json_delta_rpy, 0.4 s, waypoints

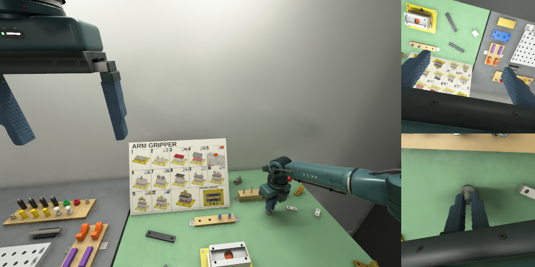R 540 -344 37, 0 0 -100, 26 -97 0, 11. L 325 137 511, 0 0 -100, 0 100 0, 110. Base. Head -6 26. Camera 121 -10 600, 89 -10 -44, -11 -99 0

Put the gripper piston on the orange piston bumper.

{"right": {"position": {"x": -54.0, "y": 70.3, "z": 95.5}, "rotation": {"roll": -0.1, "pitch": 0.0, "yaw": 23.1}, "grip": 0.00}, "base": {"forward": -0.1, "left": 0.0, "turn_left": 0.0}}
